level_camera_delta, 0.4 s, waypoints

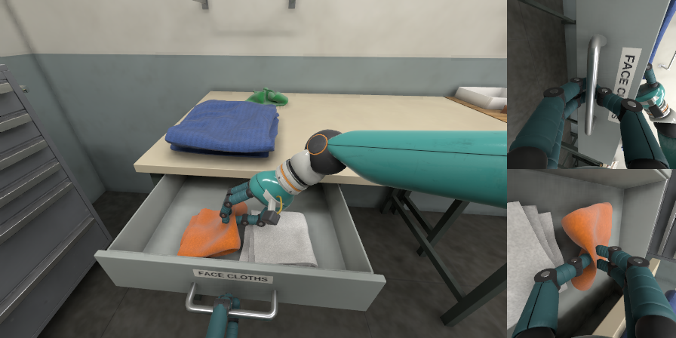R -42 334 304, -68 73 8, -72 -69 7, 4, tips 0 -9 142, 12 13 146, -12 13 146. L -42 373 154, 9 31 95, 2 -95 31, 0, tips 0 4 144, 12 -2 146, -12 -5 145. Base. Head 6 34. Camera 1060, 0 56 83, 100 0 0

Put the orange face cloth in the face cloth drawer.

R515500499499500498496t500521488i500479490m500480490 L500500500500500500500t500500500i500499500m500499500 B500500500 E499500
